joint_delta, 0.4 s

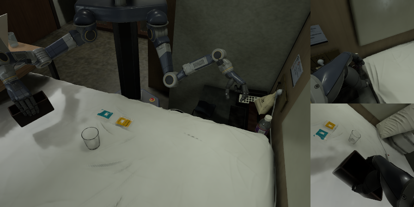R joints 56 77 -47 59 83 -93 -48, 563 -400 795, 0 0 -100, 71 71 -1, 71, tips 21 5 124, 20 92 125, 4 90 126, -12 89 122, -28 94 107. L joints 26 50 37 89 -1 -82 4, 505 591 778, 51 -10 -85, -46 -87 -17, 50, tips 15 -14 124, 24 -79 125, 6 -79 125, -10 -40 66, -21 -39 60. Torso joints 322. Base. Camera 1294 150 1481, -73 3 -68, 3 100 1

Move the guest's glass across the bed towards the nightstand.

R500500500501500500500485t497540493i500479500m500485498r500496500l500501500 L449554342581341244417501t500500500m500500500r500500500l500500500 B500500500
